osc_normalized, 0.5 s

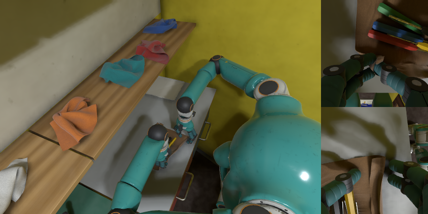R 356 -159 837, -2 0 -100, -98 20 2, 37, tips 0 -28 145, 12 28 146, -12 26 147. L 392 22 873, 1 -9 -100, 5 -99 9, 0, tips 0 7 147, 12 -6 148, -12 -6 147. Base. Camera 173 393 1659, 34 -61 -71, -91 -42 -7

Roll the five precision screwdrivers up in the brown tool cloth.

[0.000, 0.000, 0.000, 0.000, 0.000, 0.000, 0.66, 0.000, 0.040, 0.000, 0.000, -0.038, 0.000, 0.000, -0.047, 0.000, 0.000, 0.000, 0.000, 0.000, 0.000, 0.000, 1.00, 0.000, 0.000, 0.000, 0.000, 0.000, 0.000, 0.000, 0.000, 0.000, 0.000, 0.000, 0.000]
